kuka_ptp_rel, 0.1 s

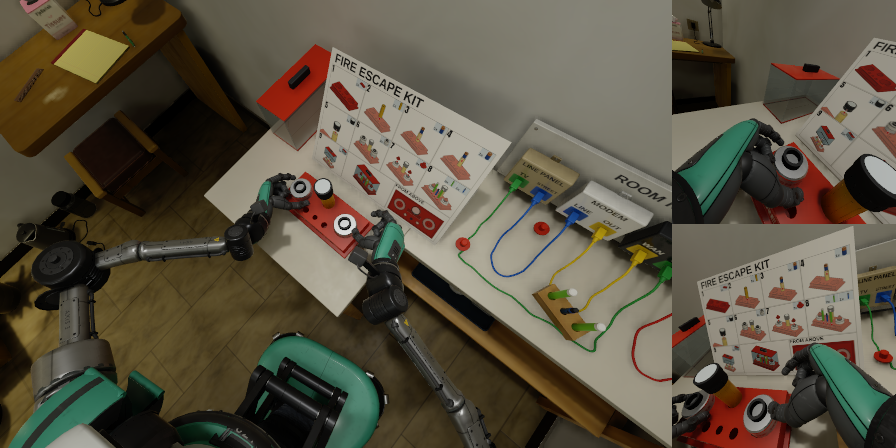R joints 65 41 -59 113 29 -57 109, 599 -14 95, 29 73 -62, 93 -37 0, 28, tips 15 17 125, 15 76 125, 6 43 75, -10 40 66, -22 39 60. L joints 91 60 -95 117 16 -64 152, 622 195 55, 65 -45 -61, -59 -81 -2, 47, tips 15 -4 124, 15 -89 125, 6 -44 73, -10 -41 64, -22 -39 58. Torso joints 194. Base. Camera 401 -132 754, 24 26 -94, 44 -89 -13

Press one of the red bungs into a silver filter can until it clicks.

R: GRIP(27.5)
L: GRIP(46.5)
